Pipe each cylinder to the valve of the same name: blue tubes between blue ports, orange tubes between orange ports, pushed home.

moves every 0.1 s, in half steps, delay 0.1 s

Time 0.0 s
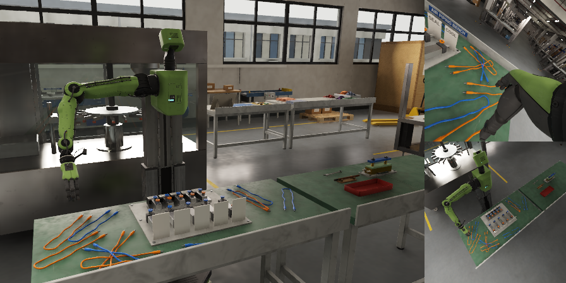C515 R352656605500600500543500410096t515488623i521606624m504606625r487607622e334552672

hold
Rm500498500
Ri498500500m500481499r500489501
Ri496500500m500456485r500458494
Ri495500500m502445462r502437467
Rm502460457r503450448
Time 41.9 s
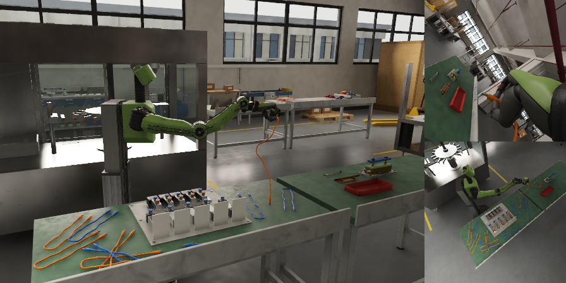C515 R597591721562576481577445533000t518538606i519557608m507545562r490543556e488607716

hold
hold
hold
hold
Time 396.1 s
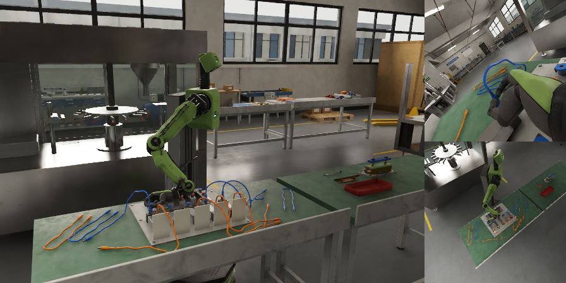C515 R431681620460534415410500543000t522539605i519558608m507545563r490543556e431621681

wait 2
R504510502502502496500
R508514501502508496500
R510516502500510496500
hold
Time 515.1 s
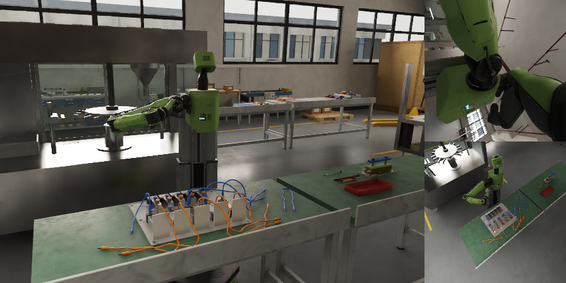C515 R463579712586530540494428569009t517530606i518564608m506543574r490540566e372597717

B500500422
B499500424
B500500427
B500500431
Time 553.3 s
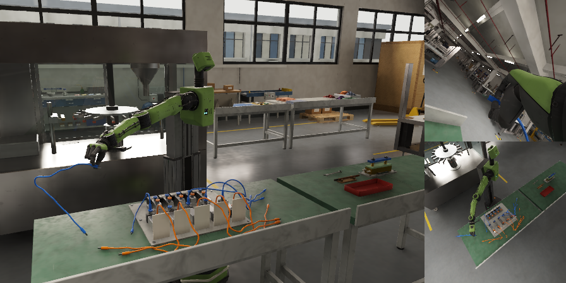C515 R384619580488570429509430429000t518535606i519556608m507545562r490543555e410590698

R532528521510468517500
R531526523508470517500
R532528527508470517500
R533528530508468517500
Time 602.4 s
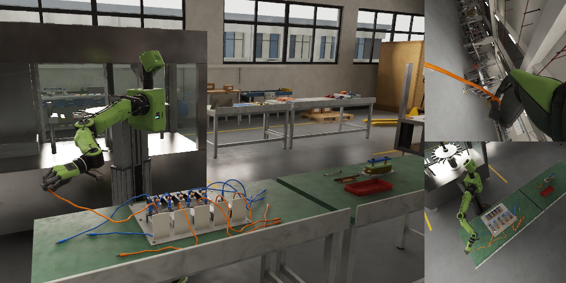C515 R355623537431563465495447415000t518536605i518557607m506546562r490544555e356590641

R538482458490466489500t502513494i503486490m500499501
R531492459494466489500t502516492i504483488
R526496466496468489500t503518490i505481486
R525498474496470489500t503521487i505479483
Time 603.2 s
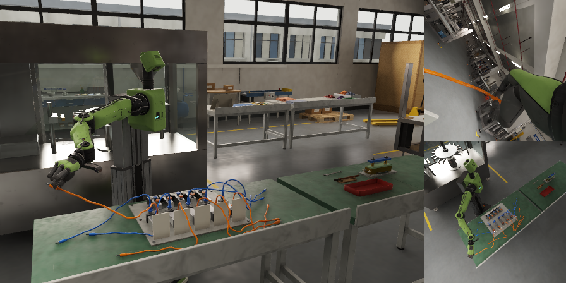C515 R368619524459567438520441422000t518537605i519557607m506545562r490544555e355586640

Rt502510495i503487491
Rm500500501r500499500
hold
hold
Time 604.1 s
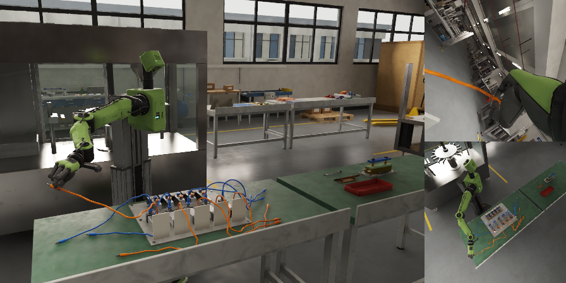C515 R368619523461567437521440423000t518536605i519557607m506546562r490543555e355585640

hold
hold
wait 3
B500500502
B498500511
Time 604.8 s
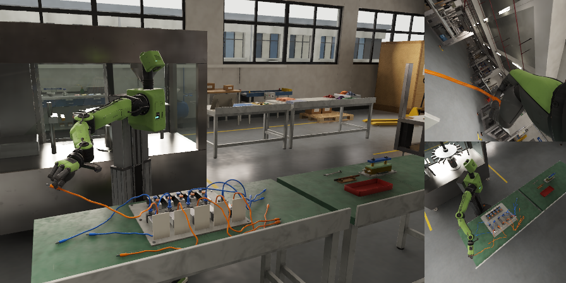C515 R368619523461568437521440423000t518536605i519557607m506546562r490543555e355585640

B494500527
R504498502 B491500545
R505496502 B489499556
R505498502 B488499560
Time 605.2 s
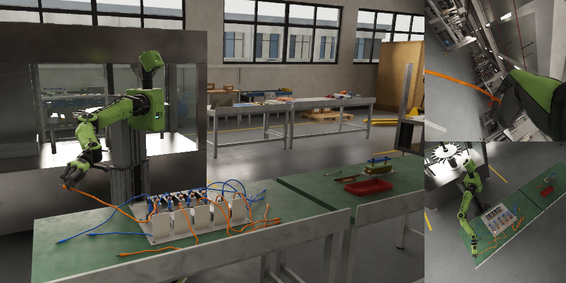C515 R384619522466568435526440424000t518536605i519557607m506546562r490543555e363586638

B488499555
B491500544
B494500527
R498500499
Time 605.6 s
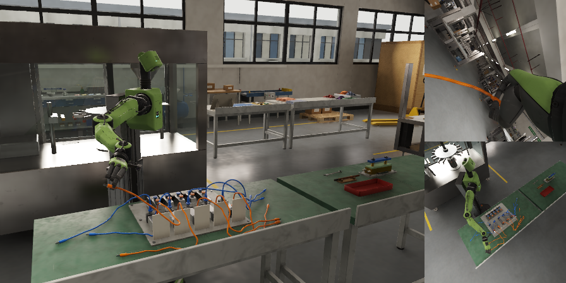C515 R422619526478568430539440430000t518536605i519557607m506546562r490543555e381586636

R496500498
hold
Rt501511496r500500501
hold
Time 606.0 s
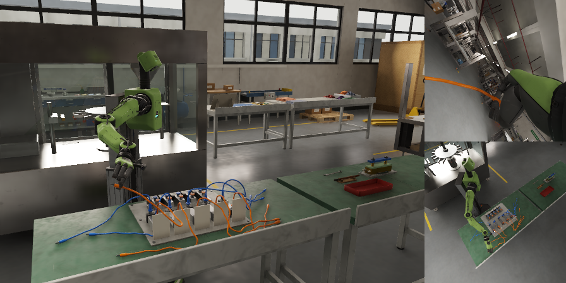C515 R423619526478568429540440431000t518536605i519557607m506546562r490543555e381585636

hold
hold
hold
hold
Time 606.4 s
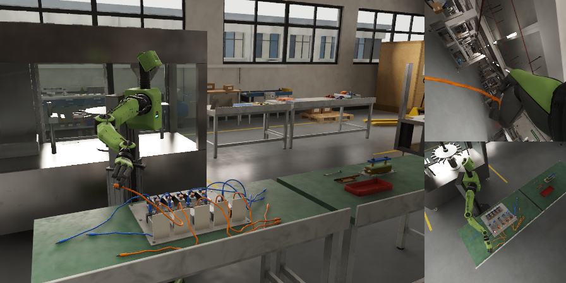C515 R423619526478568429540440430000t518536606i519557607m506546562r490543556e381585636

hold
R509494500500492500500
R521488496499482502500
R530484496501472503500
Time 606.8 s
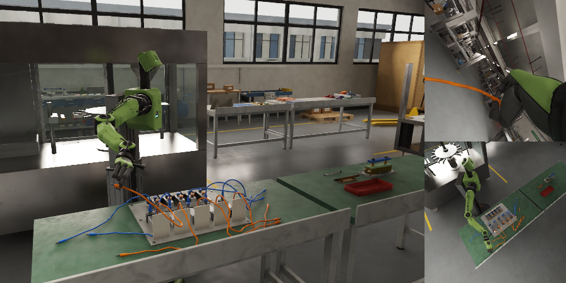C515 R424619526480568429541440431000t518536606i519557607m506546562r490543556e381585636

R536482498501464503500
R539476502501462503500
R537476506499462502500
R535476511499462502500
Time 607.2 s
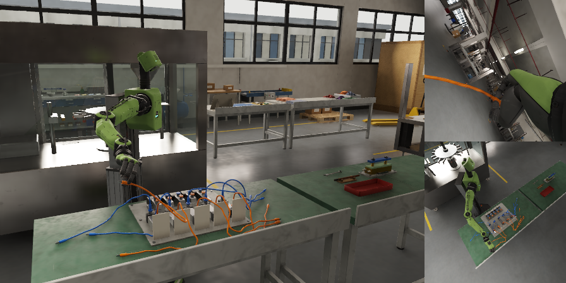C515 R433614525499567426560441446000t518536606i519557607m506546562r490543556e381580635

R532478516502462501500
R530476520501462503500i503487490
R530476526501462503500
R527476532503462503500
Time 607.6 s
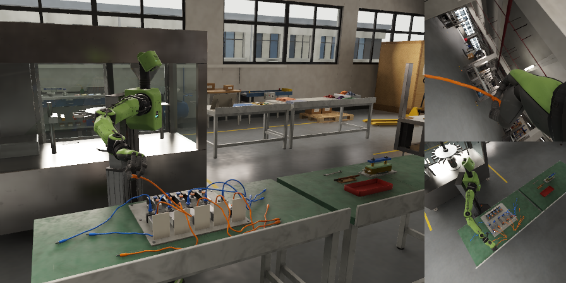C515 R440610528517568428573443463000t518536606i519557607m506546562r490543556e381578635

R525478537503462503500
R525480542504462502500
R523484546505464502500
R519484550505464504500
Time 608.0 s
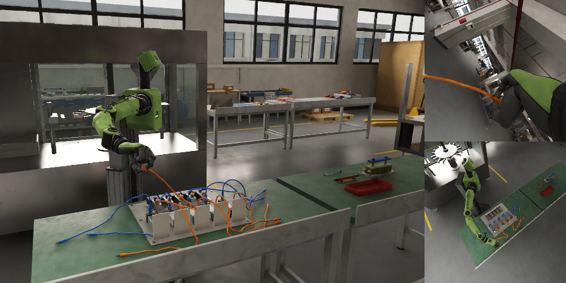C515 R447605538537570439583445487000t518536606i519557607m506546562r490543556e383573634

R518486554505462504500e504486502
R518492558506462505500t502513494i503486489
R515496559508462506500t503516492i504483487
R514494563508462506500t503519490i504481485
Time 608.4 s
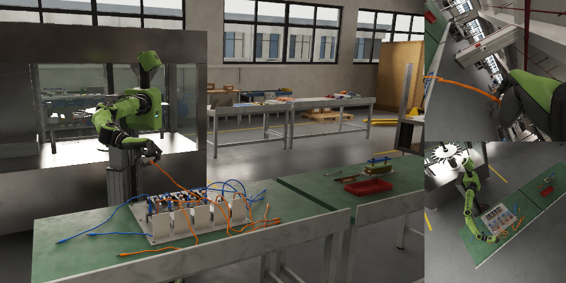C515 R452603550549574454585449509000t518536606i519557607m506546562r490543556e384570634

R512502567508464506500t503521488i505479483
R508506569511464505500t503523485i506477480
R508512571513464506500t504525483i507475478
R507518573512464508500
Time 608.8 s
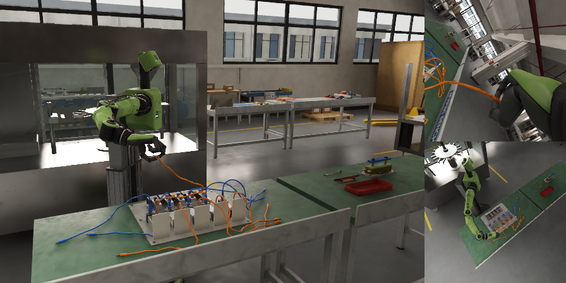C515 R454604565556579474582451528000t518537605i519557607m506546562r490543556e384569634

R506524575514464508500t503523486i506476479
R504532579516466507500
R503538582519466506500t504524484i507475477
R500546583521468507500t503523486i506476479
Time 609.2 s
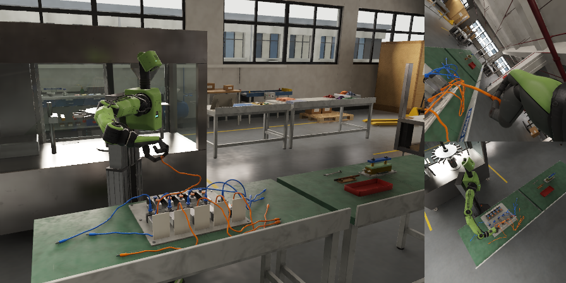C515 R456609580556583494576451542000t518537605i519557607m506546562r490543556e385569634

R501552586520470509500t502519490i505479483r500500499
R501558586522474510500t501515493i504482486
R501560586523478508500t501512494i503484488
R499560585525482509500t502516492i504482486
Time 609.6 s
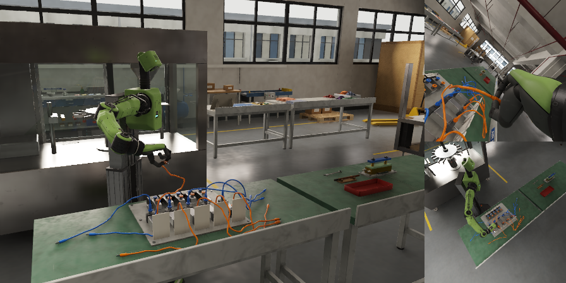C515 R456622602548585522569448551000t518537606i519557607m506546562r490543555e383573634

R499562585524486511500t503519489i505480483r500500501
R500564583523492512500t504522487i505478481
R501564581523498512500t504524484i506476478
R503564582524504515500t504525483
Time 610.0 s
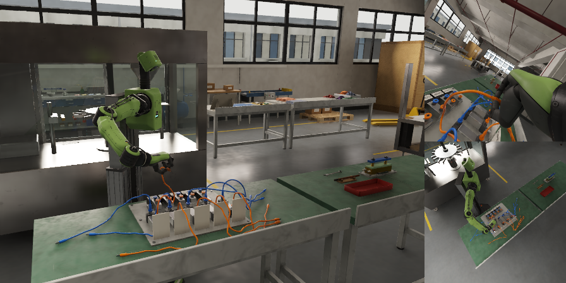C515 R456636621539583540569445547000t518537605i519557607m506546562r490543556e380579635

R504564580524510515500t504525484i507475478
R503562578526514516500
R503556571526518516500
R503548563527522514500
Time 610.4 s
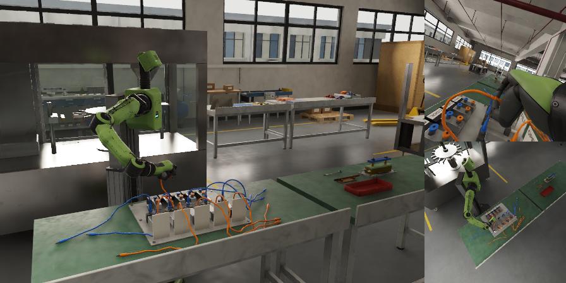C515 R456649637534578552577445533000t518538605i519557607m506546562r490543556e376584637

R506540555527524512500
R507534549527524512500
R506530544526524511500t503521488i506477481r500500499
R509526539526524511500t502517491i505480484m500500499r500501498
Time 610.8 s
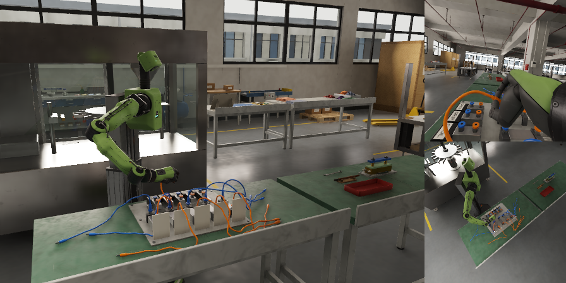C515 R458658651536570562586449507000t518538605i519557607m506546562r490543556e369594641

R511522535526524511500t501513494i504483487m500500498
R510520531526524510500t501509497i503486490m500500499
R511518529526524510500r500500501
R511518525528524510500
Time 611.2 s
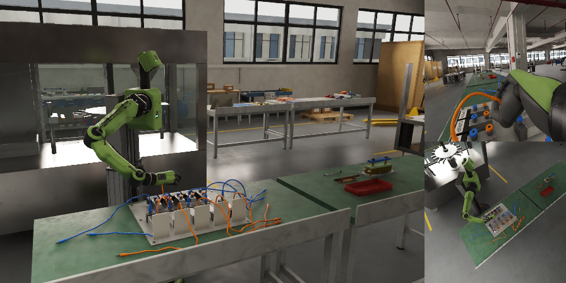C515 R460663659544558568588458479000t517536606i519557607m506546561r490544554e363605648

R511516520526522510500t502511495m500500502
R508510512515514505500
hold
hold
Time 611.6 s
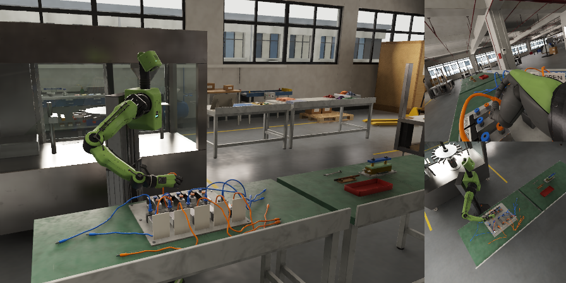C515 R462665663550550571586468461000t517536606i519557607m506546562r490544555e360610652

hold
hold
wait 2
R497500501
hold
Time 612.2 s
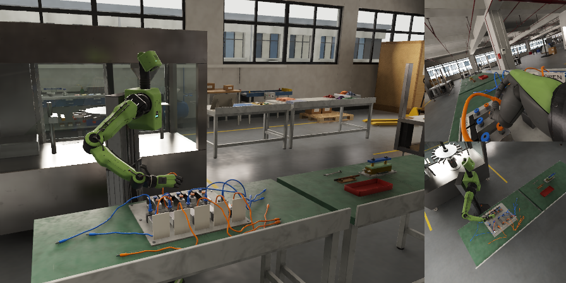C515 R463665663550550570586467462000t517536606i519557607m506546563r490544555e360610652

R500500500
hold
R501500503502502501500
R506506507514510504500
R508512512523518508500
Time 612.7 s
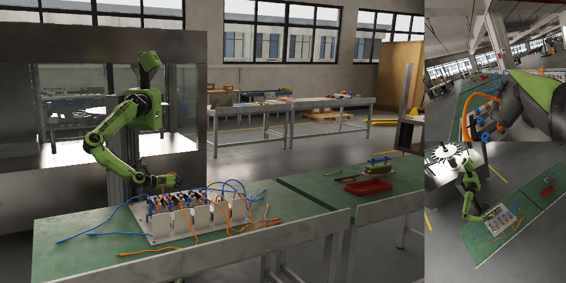C515 R463666663551549571586469460000t517536606i519557607m506546563r490544555e360612653

R510516513527522508500
R512516512529524509500
R511518509529524509500
R510518507529522509500
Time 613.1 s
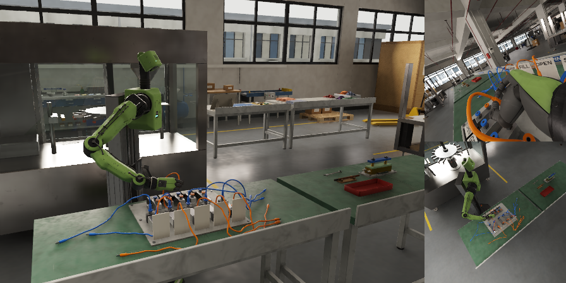C515 R465669666560537571579484441000t517536606i519557607m506546563r490544555e357619660

R508516506525520507500
R507514503521518507500
R504512502517514506500
R502508501512510503500
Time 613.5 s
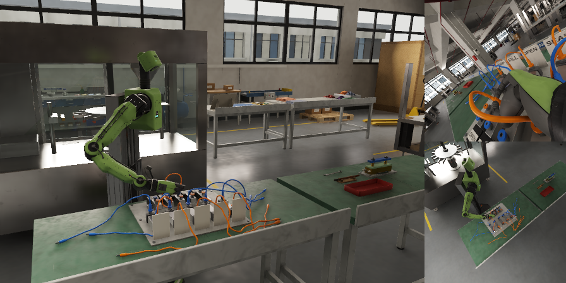C515 R467672667568528567570500429000t517536606i519557607m506546563r490544555e356624665

R502504501505504502500
Rt502514492i502487493r500499500
R500502500
hold
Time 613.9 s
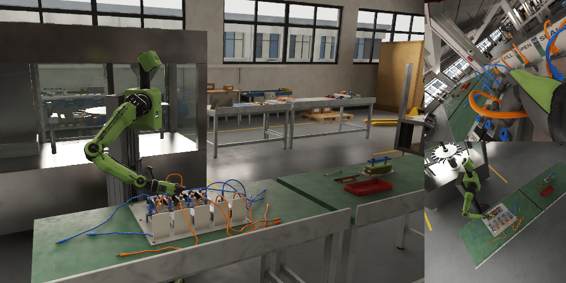C515 R467672667570526567568504427000t517537606i519557608m506546563r490543555e356625665

hold
hold
R501504503503504499500
R503506503505506498500
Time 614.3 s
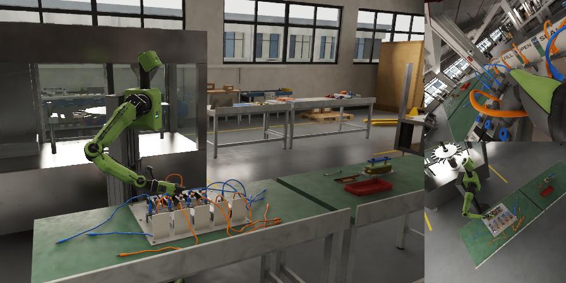C515 R467673667570526567568504427000t517537605i518557608m506546563r490543555e355626666

R503506503508506497500
R503508503508506497500
R501510503503506497500
R501510503500504500500
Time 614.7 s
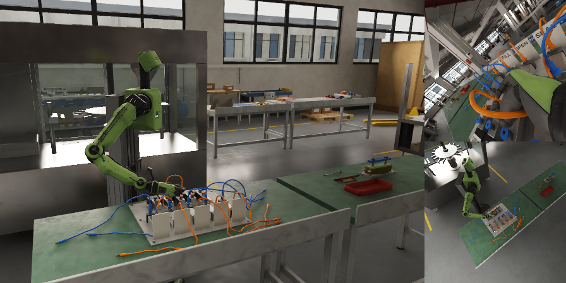C515 R468674667574521564565507424000t517537605i518557608m506546563r490543555e356629670

R500510500500504500500
R500510500500504500500
R500508500500504500500
R500506500
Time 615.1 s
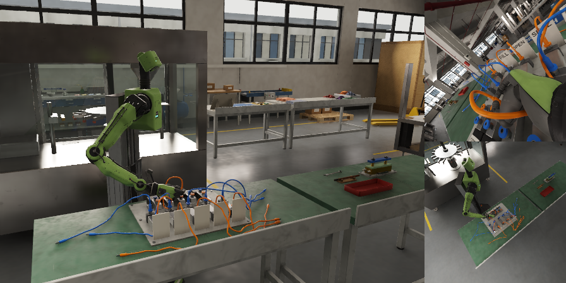C515 R468676667575521563563507422000t517537605i518557608m506546563r490543555e356631672

R498504499
R496504498
hold
Rt502515492i503485490
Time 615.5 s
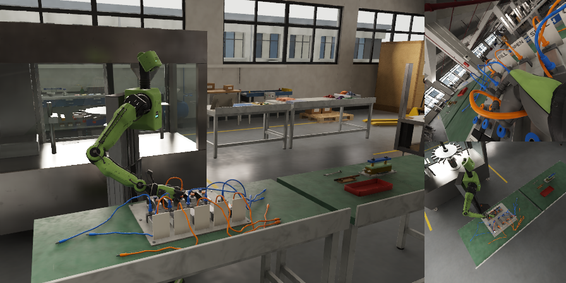C515 R468677667576520562562506422000t517537605i518557608m506546563r490543555e356631673

Rt503517490i504482488
Rt503520487i504480485
Rt504523485i505478483
Rt504525482i505476480
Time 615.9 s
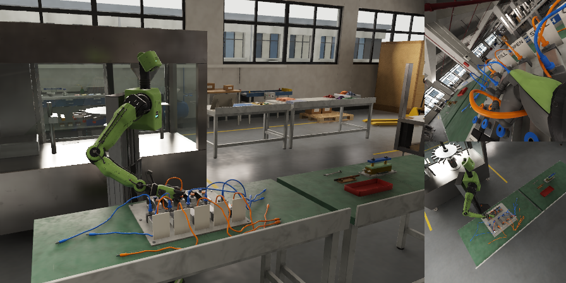C515 R468677667576521562562507422000t517537605i519557608m506546563r490543555e356631673

Rt505527480i506474478
R498504499
R496508498500502500500
R497512497t505527479
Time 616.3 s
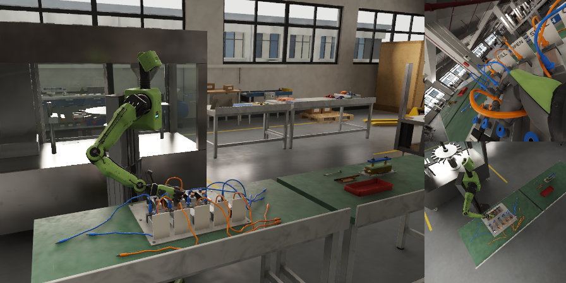C515 R468677667576520562562506422000t517538605i519557608m506546563r490543555e356631673

R497514497499504502500
hold
hold
hold
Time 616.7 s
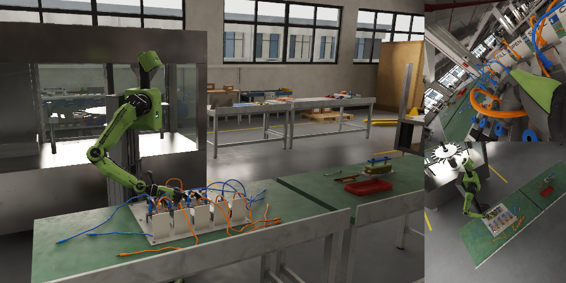C515 R468679667577521561561506421000t518538605i519557608m506546563r490543555e356633674

R496508498
R493510497
R491514496500502500500
R494518495
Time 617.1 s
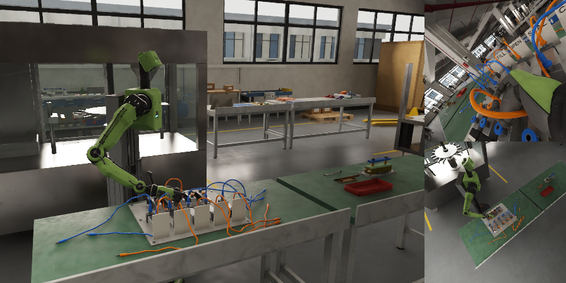C515 R467679667577520561561506421000t518538605i519557608m506546563r490543555e356633675

R494516495501504503500
hold
hold
hold
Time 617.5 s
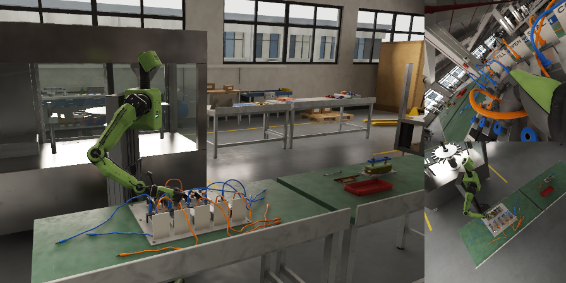C515 R467679667577520560560506420000t518538605i519557608m506546563r490543555e356633675

hold
hold
R494512495502502495500
R493508497504500491500
R495506498503500493500
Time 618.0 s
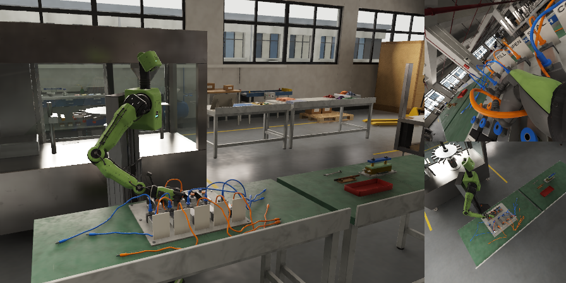C515 R467679667577518561561505421000t518538605i519557608m506546563r490543555e356634675

R496506498
R496504498
hold
hold
R496504498502502495500
